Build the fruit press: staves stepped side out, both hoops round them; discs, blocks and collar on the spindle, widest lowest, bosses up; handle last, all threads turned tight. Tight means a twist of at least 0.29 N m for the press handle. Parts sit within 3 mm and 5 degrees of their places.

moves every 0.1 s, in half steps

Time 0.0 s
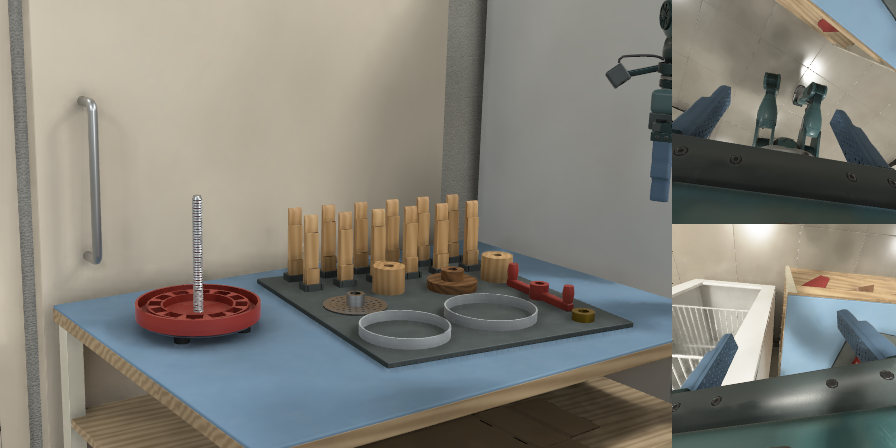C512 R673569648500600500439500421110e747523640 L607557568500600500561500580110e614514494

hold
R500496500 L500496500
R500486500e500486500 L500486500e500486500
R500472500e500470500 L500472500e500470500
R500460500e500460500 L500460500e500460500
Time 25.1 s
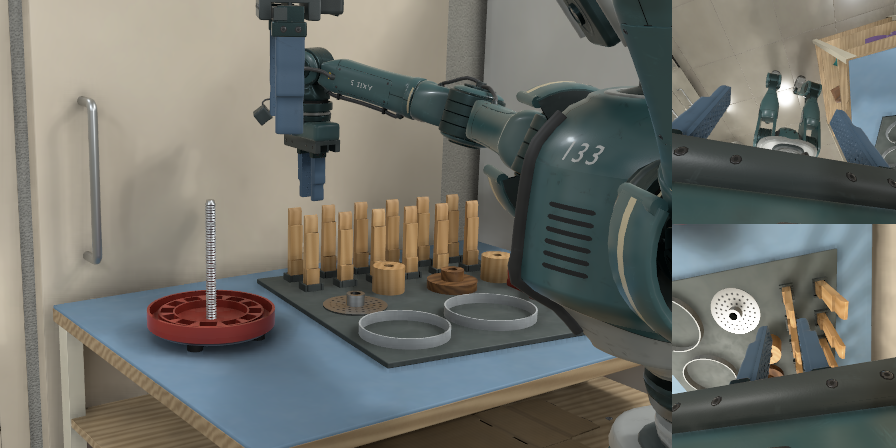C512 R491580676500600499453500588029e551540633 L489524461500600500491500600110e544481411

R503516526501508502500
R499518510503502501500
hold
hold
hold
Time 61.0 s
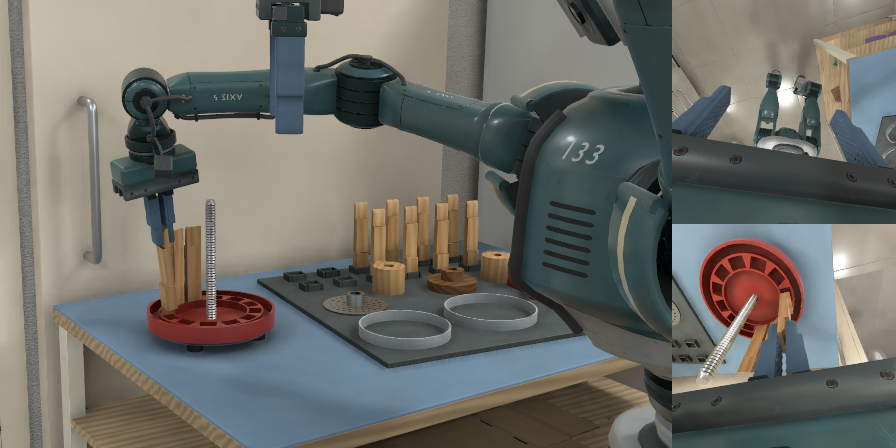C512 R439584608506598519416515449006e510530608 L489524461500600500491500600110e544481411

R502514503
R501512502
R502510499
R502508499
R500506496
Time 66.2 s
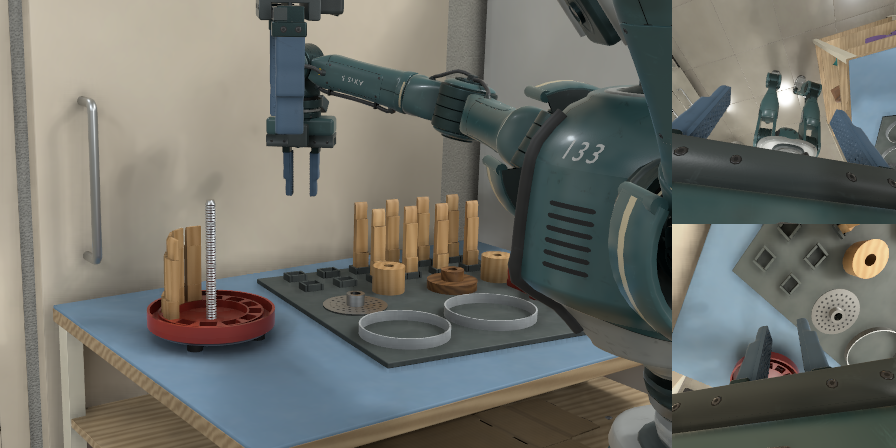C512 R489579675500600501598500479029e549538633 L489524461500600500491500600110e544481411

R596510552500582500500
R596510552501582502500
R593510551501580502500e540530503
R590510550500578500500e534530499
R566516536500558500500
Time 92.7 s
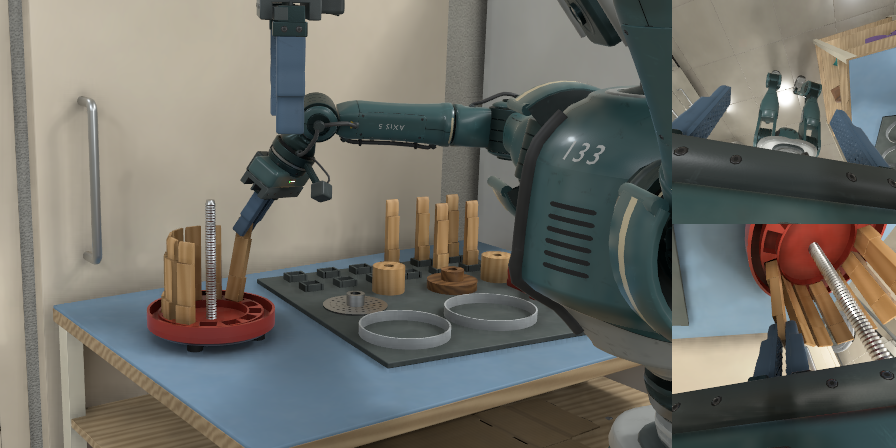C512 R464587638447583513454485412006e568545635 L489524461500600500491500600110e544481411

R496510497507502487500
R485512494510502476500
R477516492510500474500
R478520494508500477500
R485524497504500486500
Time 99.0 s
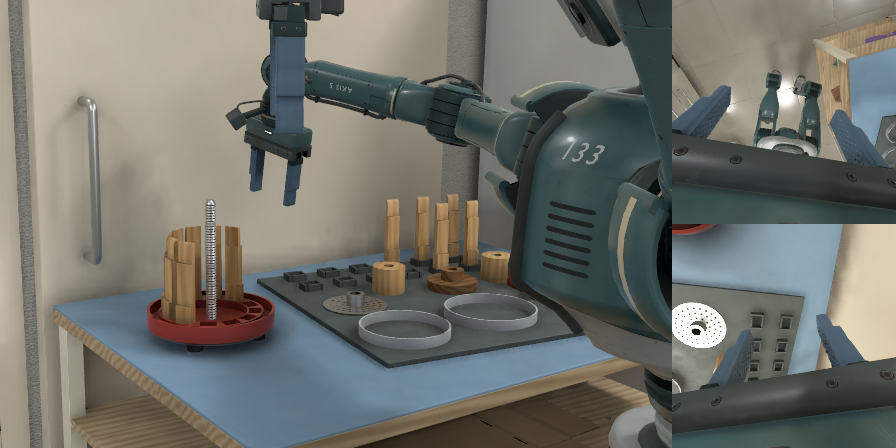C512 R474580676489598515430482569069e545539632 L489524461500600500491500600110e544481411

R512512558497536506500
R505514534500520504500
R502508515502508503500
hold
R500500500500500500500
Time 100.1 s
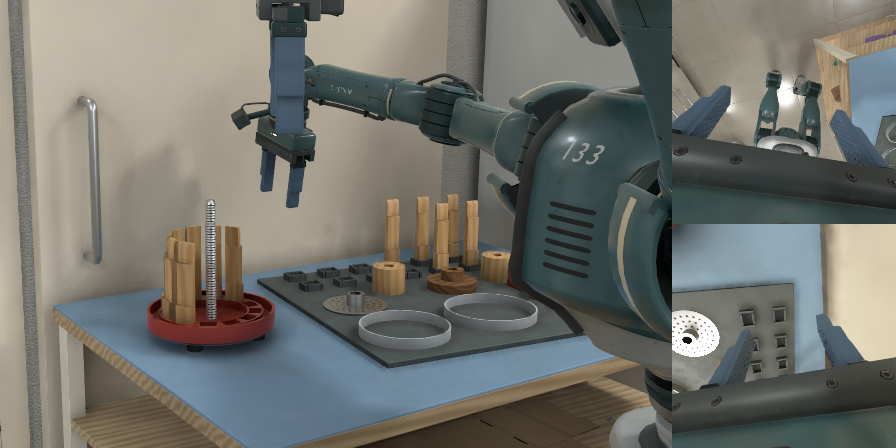C512 R476583683488598515441481579069e543539631 L489524462500600500491500600110e544481411

B494497492
B493497490
B492497489
B492496488
B491496488
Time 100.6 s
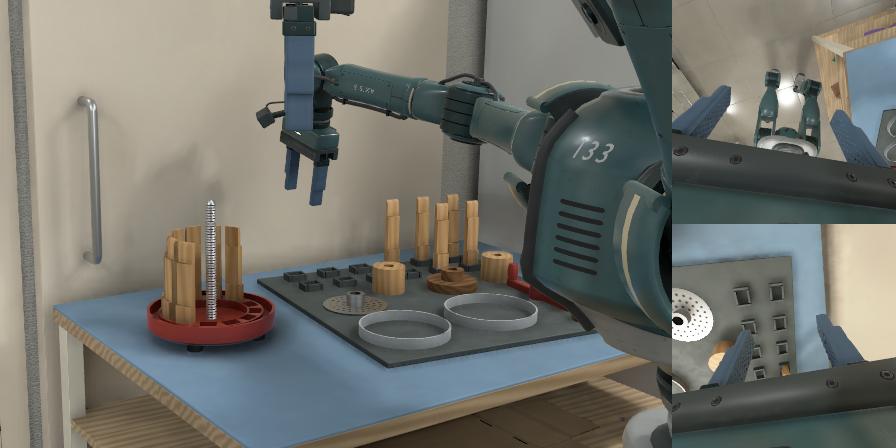C512 R487582689489598516444481581069e552539635 L492524467500600500495500600110e544481415

B491496488
B491496488
B492496488
B493496489
B494497492
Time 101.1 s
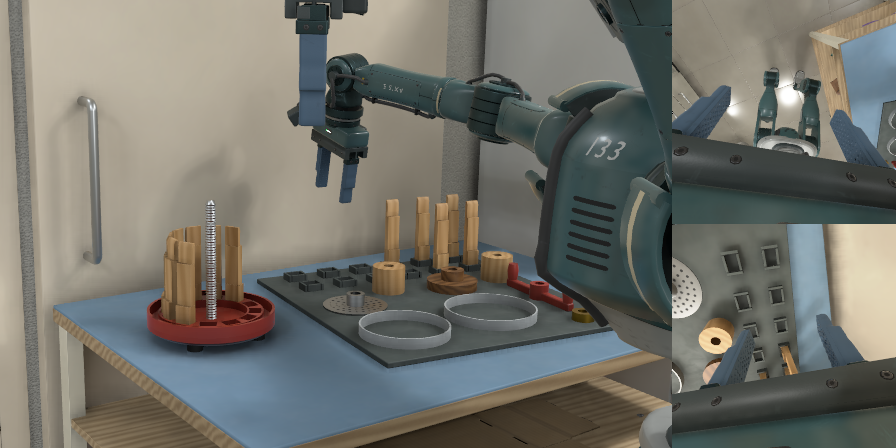C512 R500582696489598516448481583069e562539639 L495524474500600500499500600110e545481420

B495498494
B497499496
hold
B500500499
B499500499
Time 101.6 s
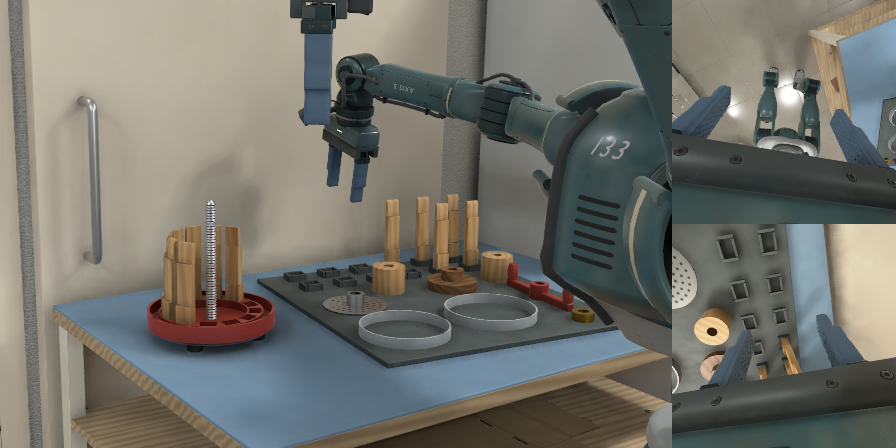C512 R504583698490598516449481584069e565539640 L496524476500600500501500600110e545481421

B499499498
B498499497
B498499497
B497499496
B497498496
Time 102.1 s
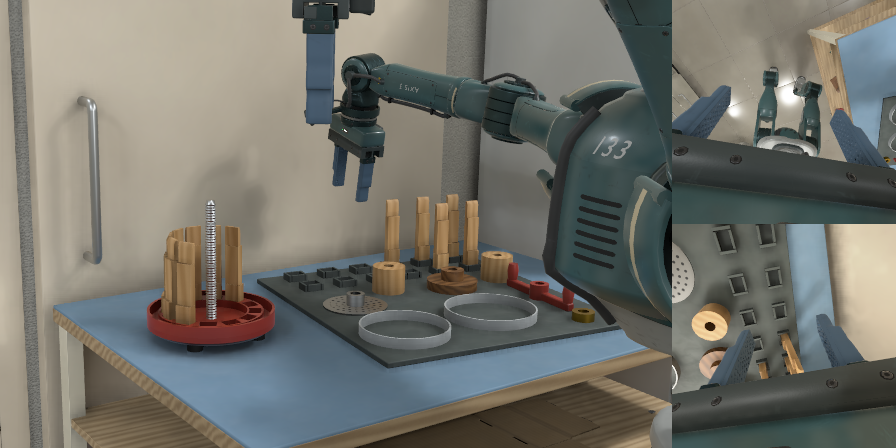C512 R507582699490598516450481585069e568539641 L496524478500600500502500600110e545481422

B496498495
B496498495
B496498494
B496498493
B495498493
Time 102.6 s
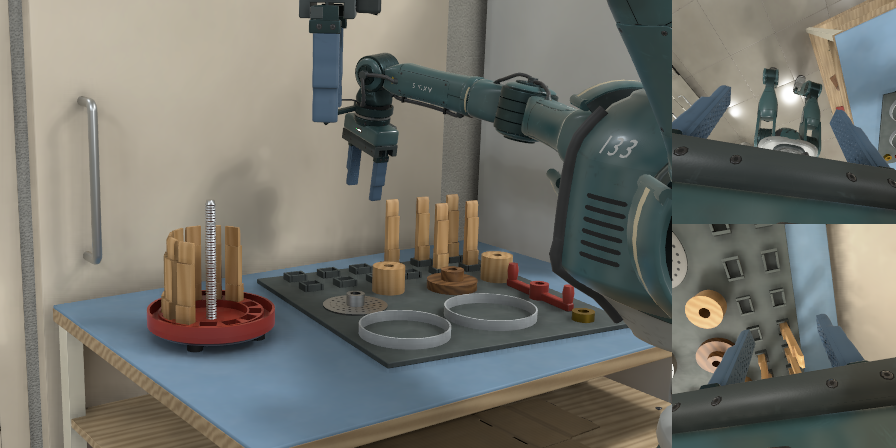C512 R513582702490598516452481586069e573539642 L498524481500600500504500600110e546481424

B495498494
B495498494
B495498493
B495498493
B496498494
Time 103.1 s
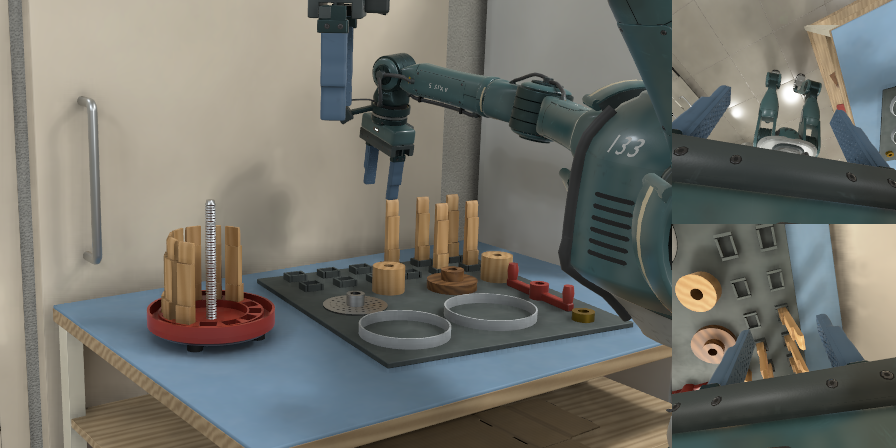C512 R521582705491598517454481587069e579539644 L500524485500600500506500600110e546481426

B496498494
B496498494
B496498495
B497498496
B497498496
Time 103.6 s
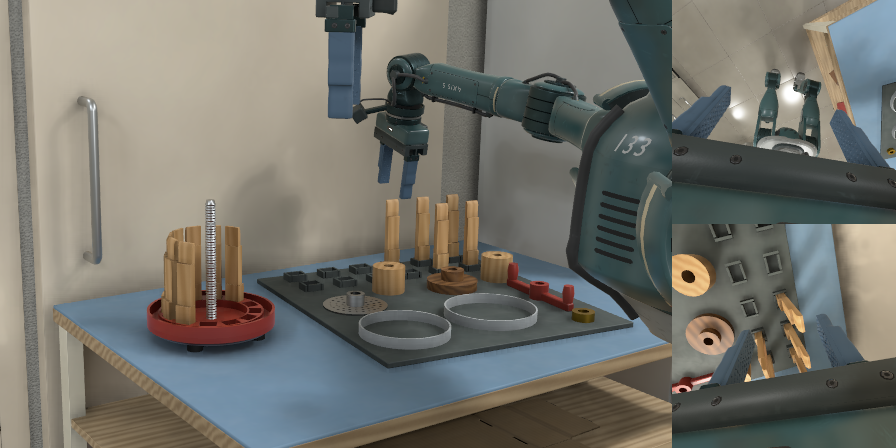C512 R527582708491598517456481588069e584539645 L502524488500600500508500600110e547481428

B498499496
B498499497
hold
hold
hold
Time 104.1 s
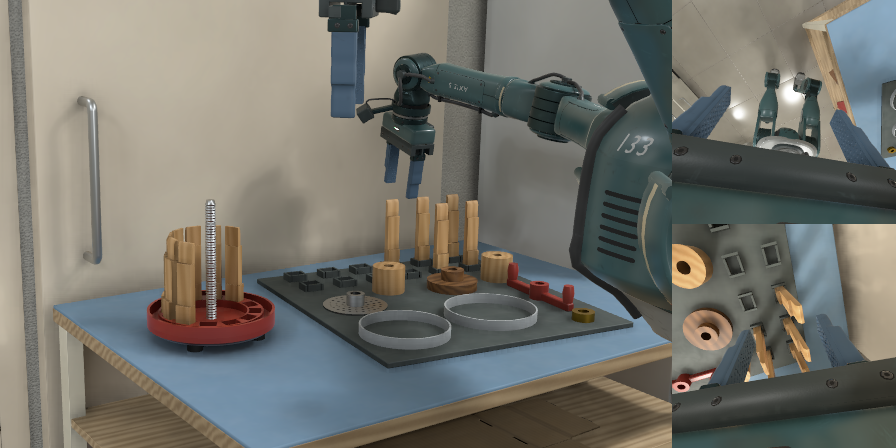C512 R530582709491598517457481588069e586539646 L502524489500600500509500600110e547481429

hold
hold
R500516500
R498534501
R497542504
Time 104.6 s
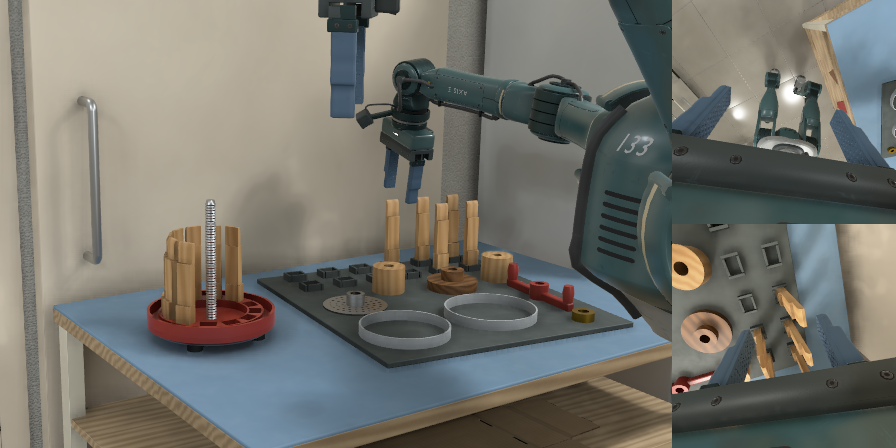C512 R529586709491598517457481588069e586540646 L502524489500600500509500600110e547481429

R497542506
R496534505
R497526504500500500460
R499516503500500500460
R501506502500500500460
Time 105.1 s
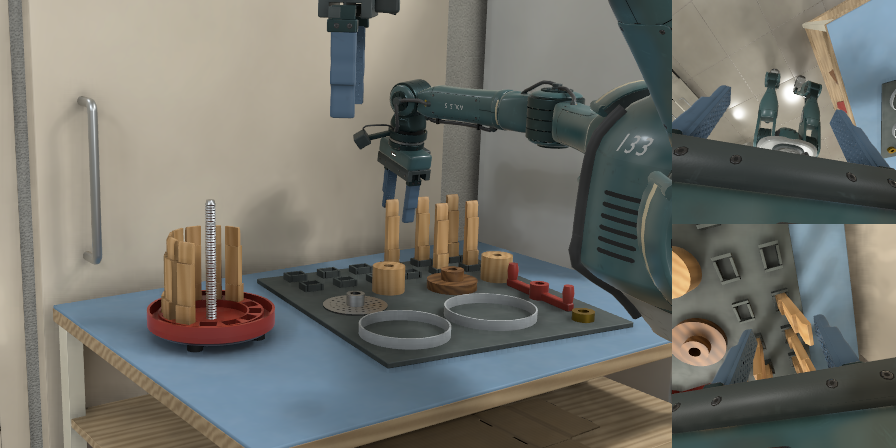C512 R529594710491598517457481588059e584542646 L502524489500600500509500600110e547481429

R500500500500500500460
R500498500500500500460
R500500500500500500460
R500500500
hold
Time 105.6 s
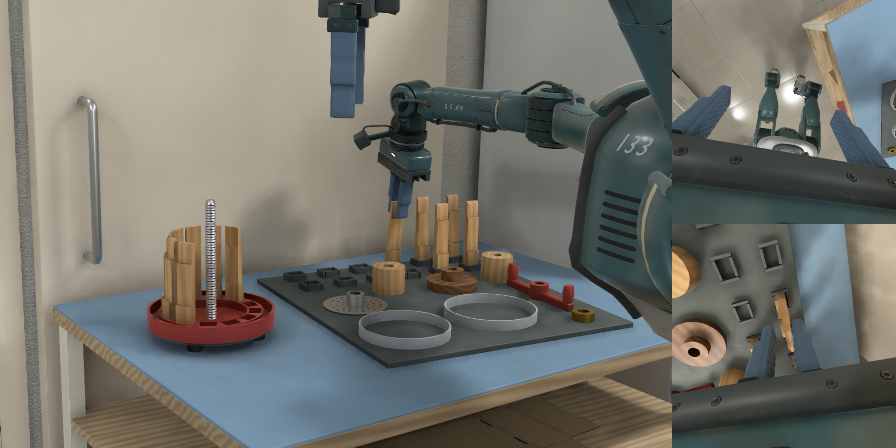C512 R529594710491598517457481588014e584542646 L502524489500600500509500600110e547481429

hold
hold
R499496498
R502476495
R498460485500496500500
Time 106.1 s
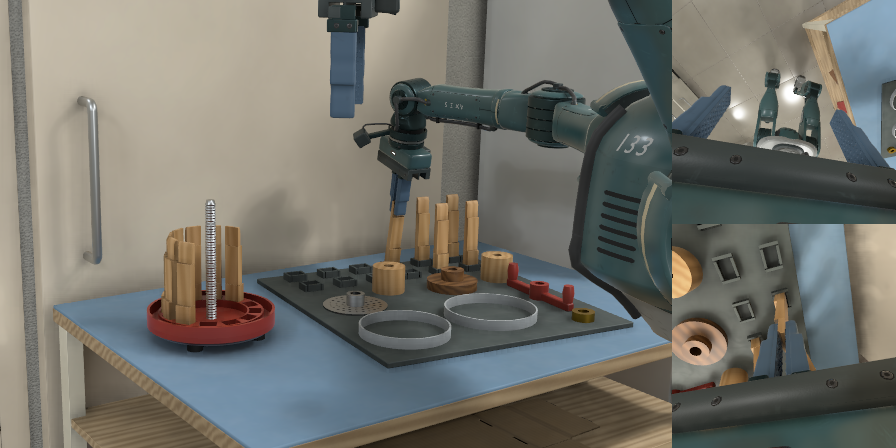C512 R529592710491598517457481588006e585541646 L502524489500600500509500600110e547481429

R476464456502478499500
R450478427503456498500
R434488411503444496500
R432490407503440496500
R429490402503438498500
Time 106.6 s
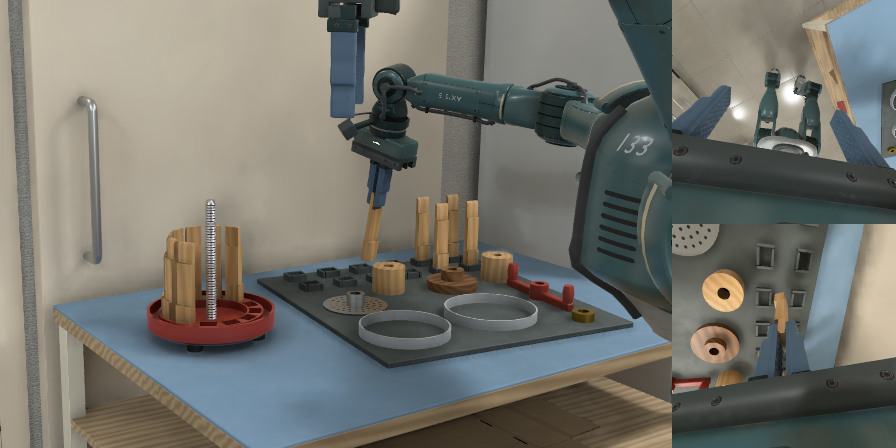C512 R516586691487598516426480564006e588541646 L502524489500600500509500600110e547481429

R429490402503438498500
R429490402503438496500
R429490402503440496500
R432490403503440496500e460486490
R432490403503440498500
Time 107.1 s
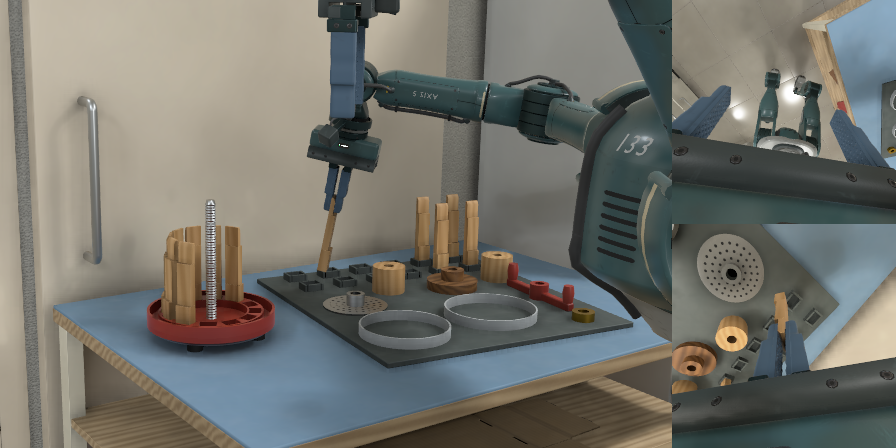C512 R497583664482598510403481512006e580539645 L502524489500600499509500600110e547481429

R431488406503440498500
R432492403504440495500
R434492407504442495500
R437490412503446498500
R444496428502458499500
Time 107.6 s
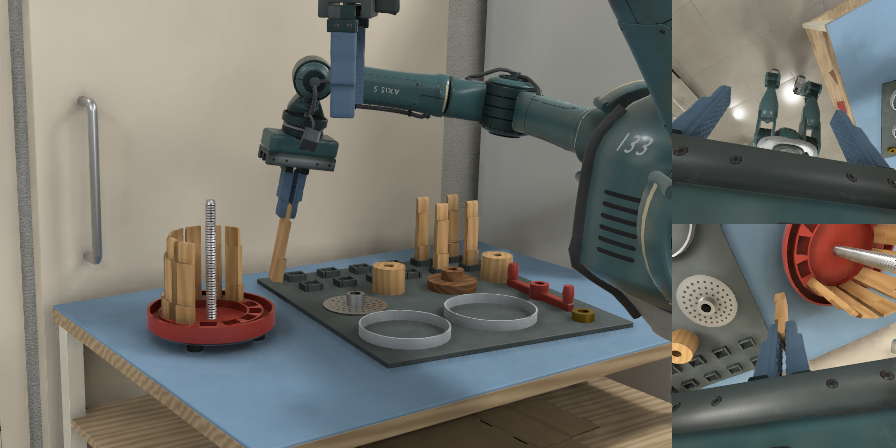C512 R479580639481598504411484458006e564537639 L502524489500600500509500600110e547481429

R454506448500474500500
R462512464500486500500
R472512479
R483506491
hold
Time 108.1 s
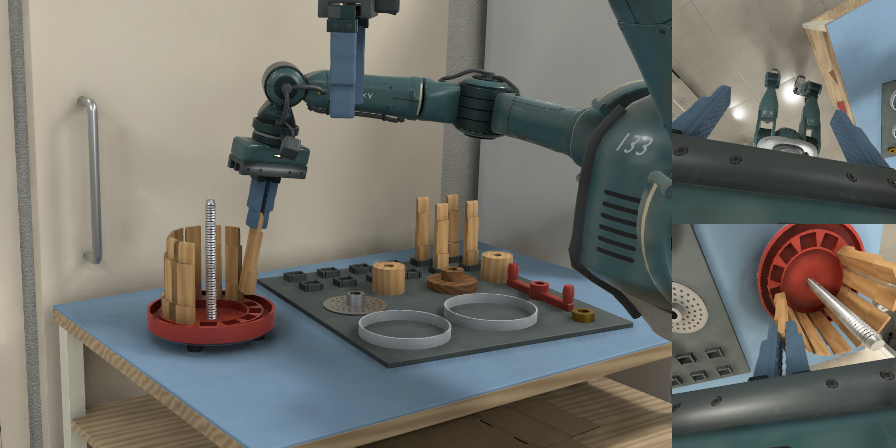C512 R470582630481598502417485447006e555537634 L502524489500600500509500600110e547481429

R500500500
hold
R502502499
R506508499503502501500
R511516496504502503500
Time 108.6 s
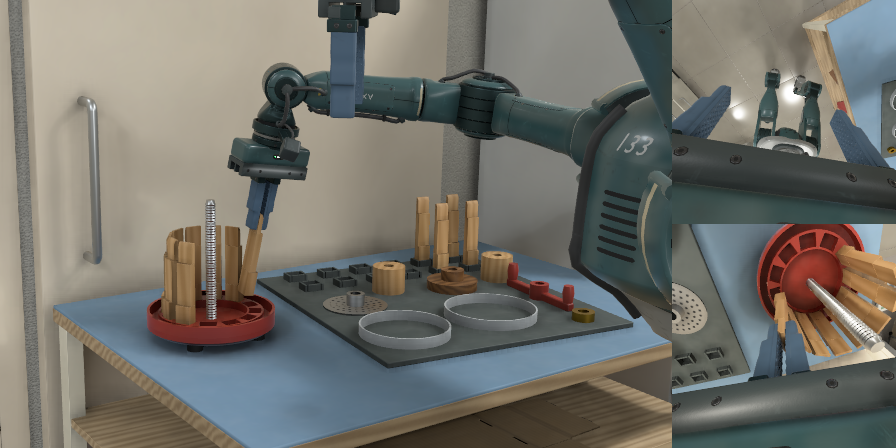C512 R471583629480598503416485447006e556537635 L502524489500600500509500600110e547481429

R510514497
R504508500
R498506501
R498510501
R500510500
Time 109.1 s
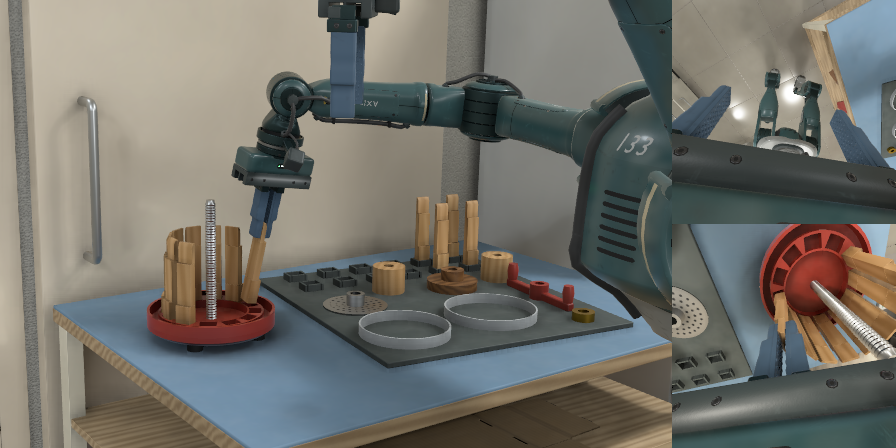C512 R472586629479598504416484447006e557538636 L502524489500600500509500600110e547481429

R502508499
R506504499
R506504499500500496500e502492499
R496504500499500487500
R482504501498500476500
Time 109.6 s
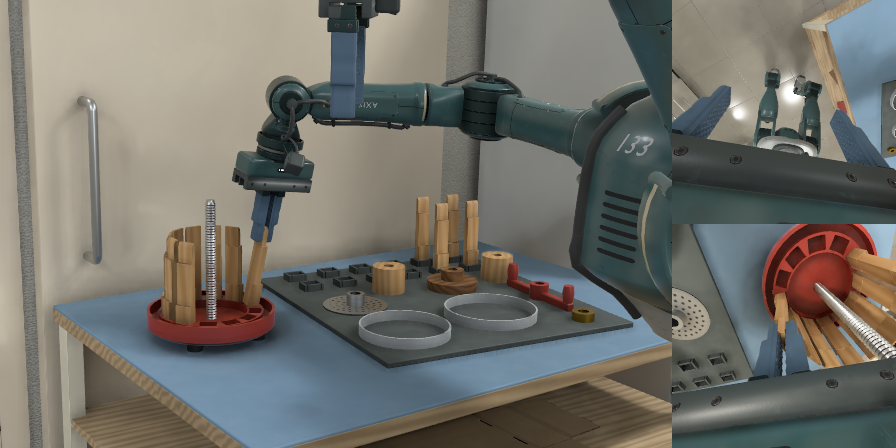C512 R472587629483598503416487447006e555537634 L502524489500600500509500600110e547481429

R476508502499500473500
R479510503499500478500
R485508502499500487500
R493506499
R497504499
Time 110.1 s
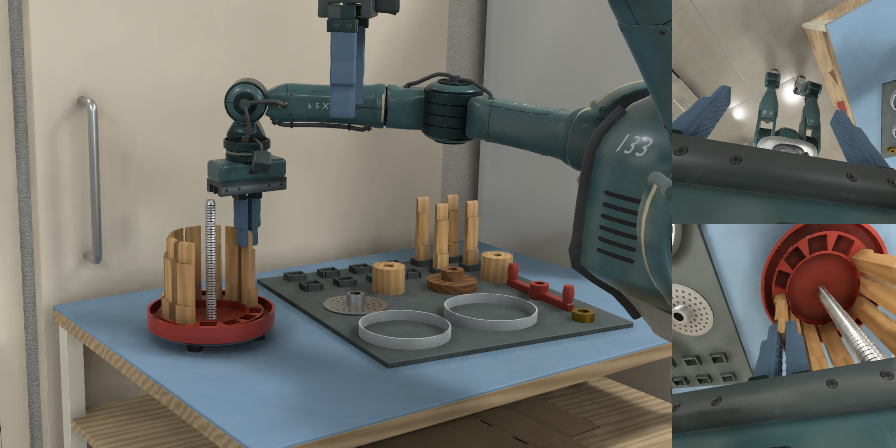C512 R467590629499600502415500447006e542537624 L502524489500600500509500600110e547481429

hold
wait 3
R498500501
hold
hold
hold
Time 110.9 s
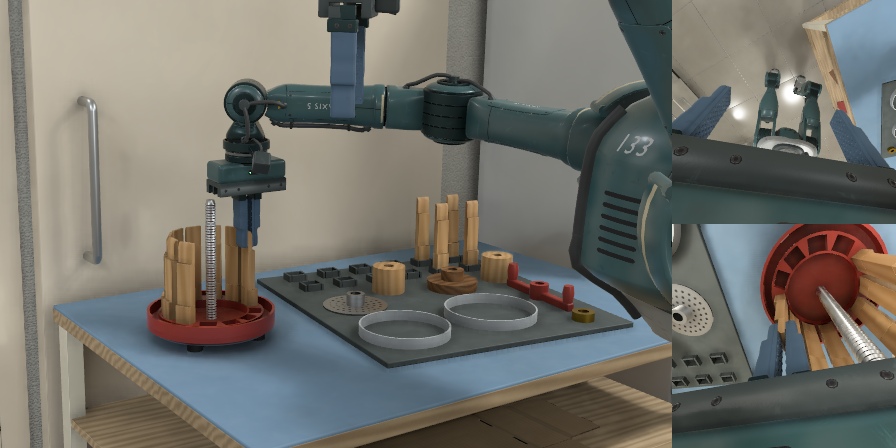C512 R467590629499600502415500447006e542537624 L502524489500600500509500600110e547481429

R498502501500500500520
hold
hold
hold
hold
hold
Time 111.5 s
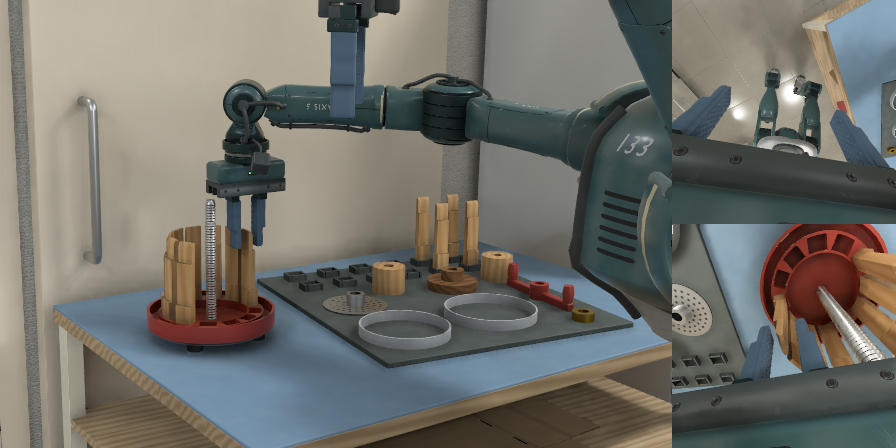C512 R467590629499600502415500447026e542538623 L502524489500600500509500600110e547481429

R500486500
R500462500
R517448514501512502507
R545450539501532502500
R569460562498548501500
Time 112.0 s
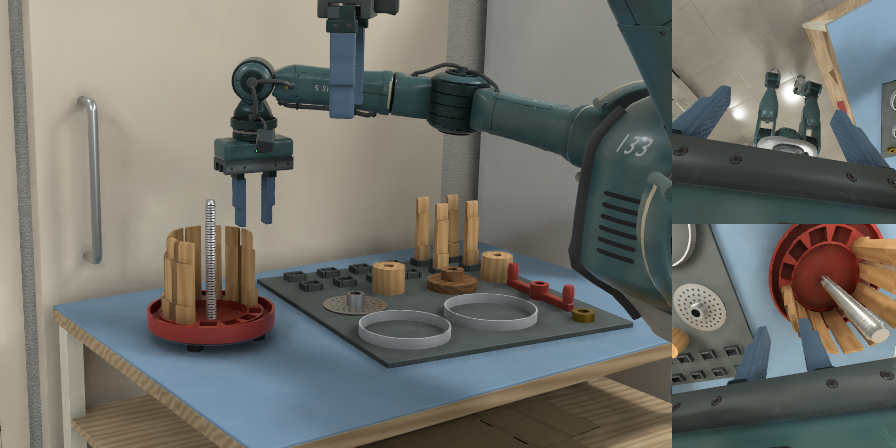C512 R471581633499600502410500457033e546534627 L502524489500600500509500600110e547481429

R581466574497558502500
R584470577499562503500
R588474579499562503500
R588480579499562503500
R590488583499564503500
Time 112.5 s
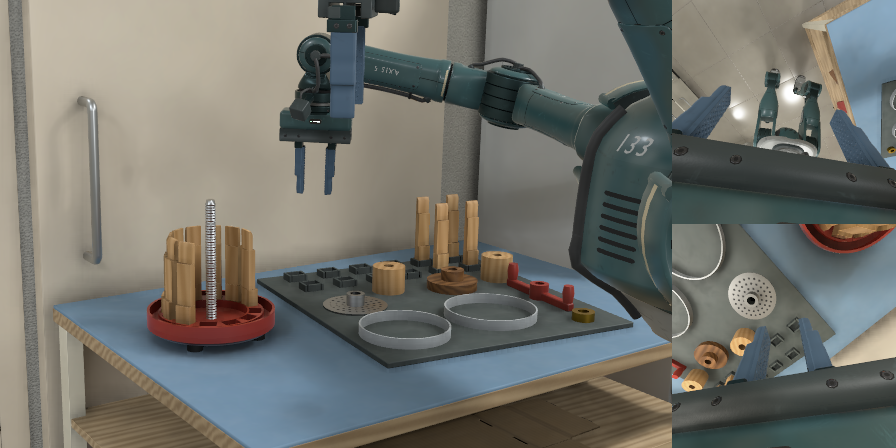C512 R494573654497600502401497513033e568534640 L502524489500600500509500600110e547481429

R587494582501562502500
R591498584501564502500
R590502583501564502500
R590504583501564502500
R589508581501556502500
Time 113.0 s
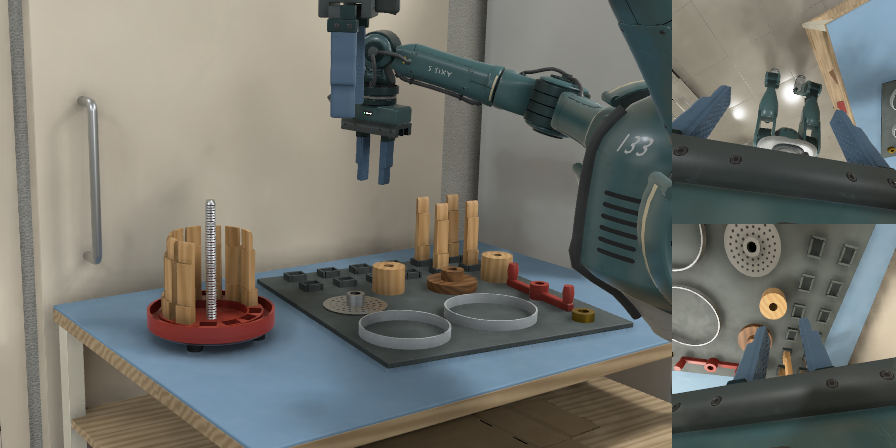C512 R519573677497600504426495567033e586538646 L502524489500600500509500600110e547481429

R588516579501542502500
R589524581500532500500
R585530578500526500500
R583532575502522499500
R575530568502520499500
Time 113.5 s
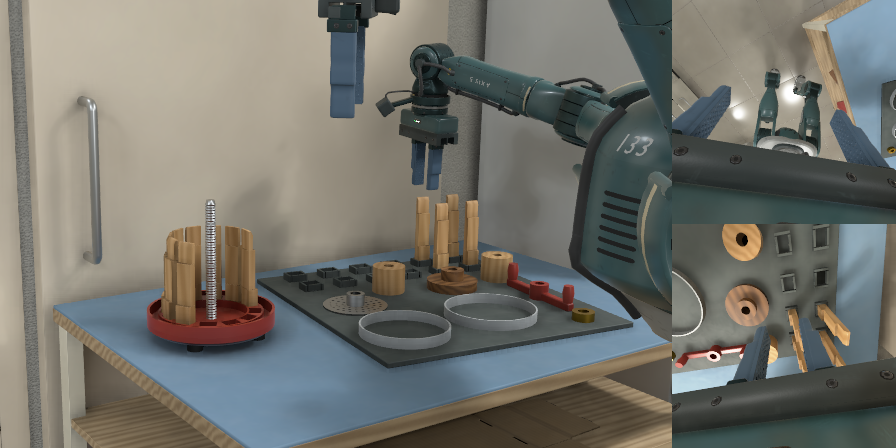C512 R542579698497600504450495587033e597541647 L502524489500600500509500600110e547481429

R553528550502514499500
R526532526
R507526508501502502500
R501512502
hold
